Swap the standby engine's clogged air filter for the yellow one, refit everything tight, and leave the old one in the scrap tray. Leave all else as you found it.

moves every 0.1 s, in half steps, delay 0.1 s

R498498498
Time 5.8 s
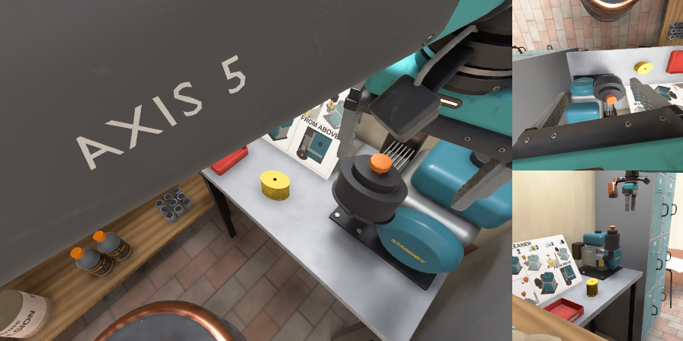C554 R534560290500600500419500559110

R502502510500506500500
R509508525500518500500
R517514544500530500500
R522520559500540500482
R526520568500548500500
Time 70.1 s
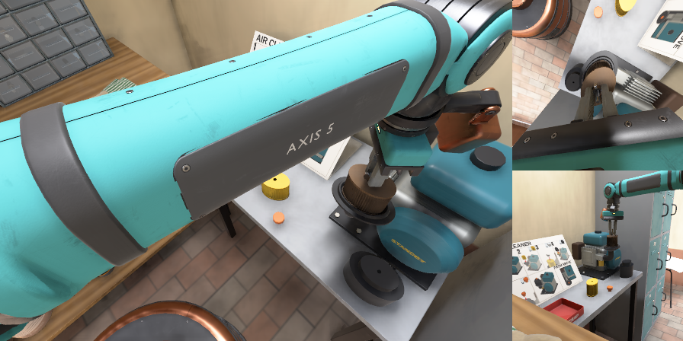C554 R543594311500600500488500599015

R498498500500354500500
R498498500500354500500
R498498500500354500500
R498498500500354500500
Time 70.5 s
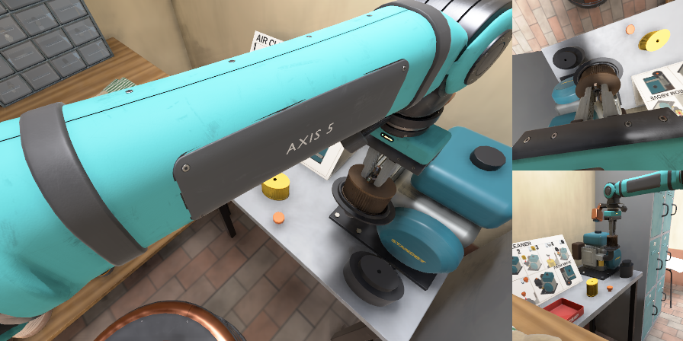C554 R543594311500600500422500562015

R498498500500354500500
R498498500500354500500
R498498500500354500500
R498498500500354500500
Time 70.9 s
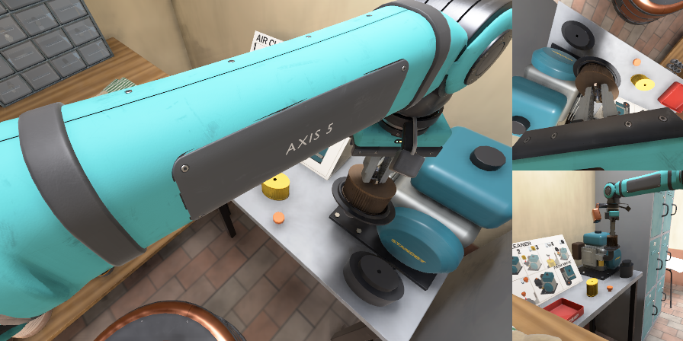C554 R543594311500600500401500489015

R498498500500360500500
R498498500500398500500
R498498500500440500500
hold
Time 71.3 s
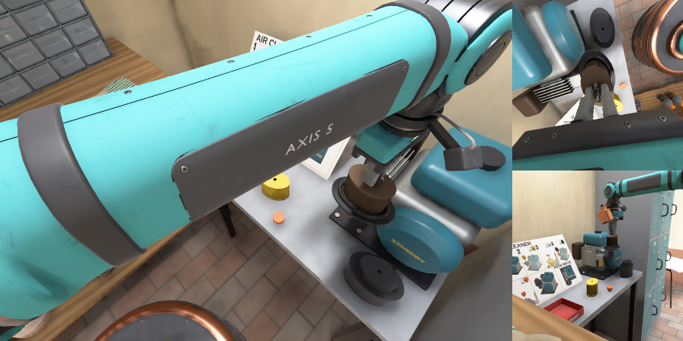C554 R543594311500600500425500433015

hold
hold
hold
R498498500500500500532
hold
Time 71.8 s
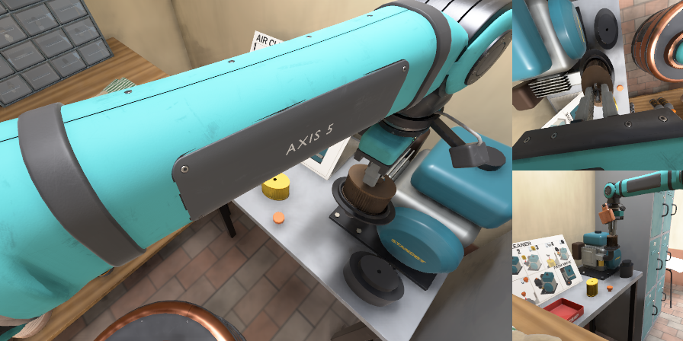C554 R543594311500600500428500430015

hold
hold
R496498499500508500500
R498498498500544500500
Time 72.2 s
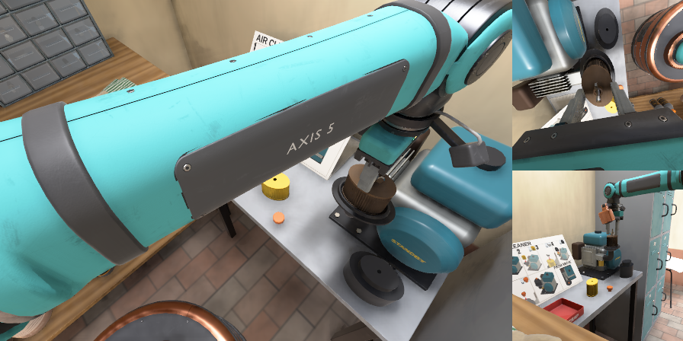C554 R543594312500600500428500430047

R498498498500586500500
R498496498500622500500
R498496498500638500500
R498498498500644500500
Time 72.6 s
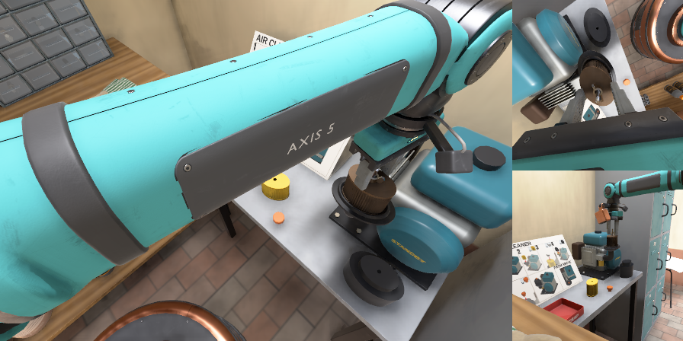C554 R543594312500600500405500468047

R498498500500646500500
R498498500500646500500
R498496500500646498500
R498496498500646498500
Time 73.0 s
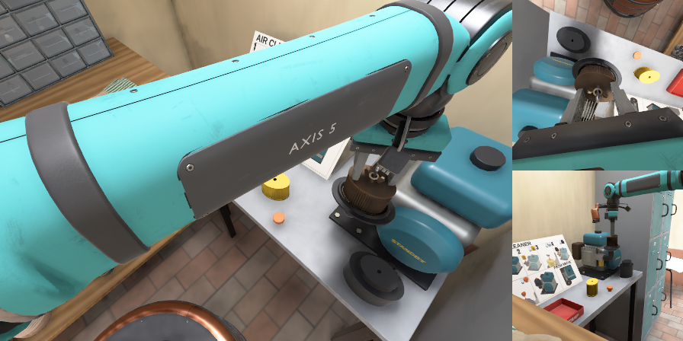C554 R543594312499600500410499544047

R496496499500646498500
R496498499500646500500
R496498499500646500500
R498498500500646500500
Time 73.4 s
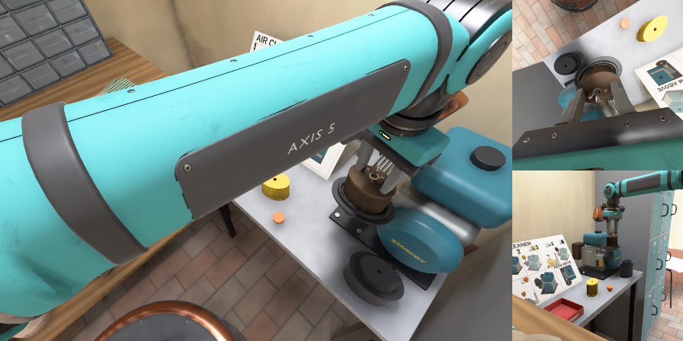C554 R543594311500600500467500594047

R498498500500646498500
R498498500500646498500
R498498498500638500500
R498498498500602500500
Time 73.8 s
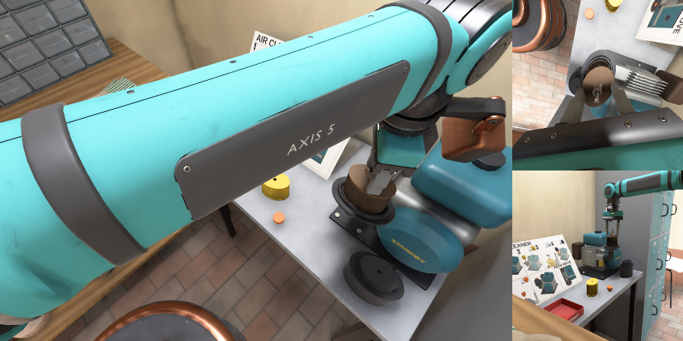C554 R543594312500600500543500590047

R498498498500560500500
hold
R498496500498508500460
hold
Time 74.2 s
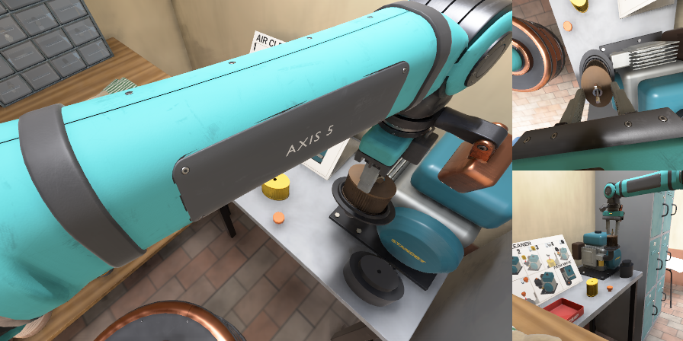C554 R543594311500600500572500569047

hold
hold
R498498500
hold
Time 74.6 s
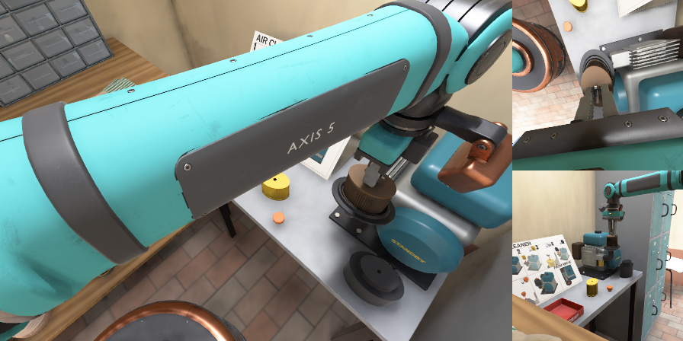C554 R543594311500600500572500569015

R498498500500492500500
R498498500500456500500
R498498500500414500500
R498498500502378500500
R498498500502362500500
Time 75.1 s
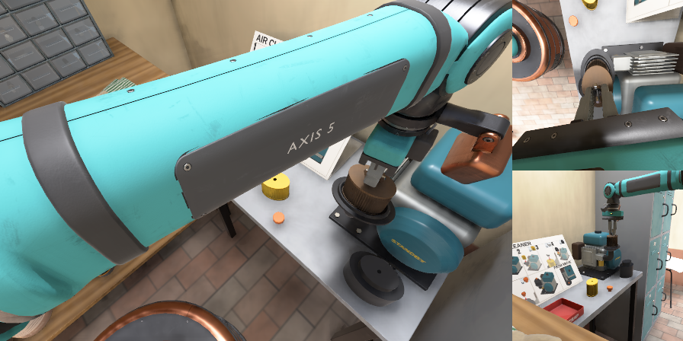C554 R543594311500600500545500589015

R498498500502356500500
R498498500502354500500
R498498500502354500500
R498498500500352500500
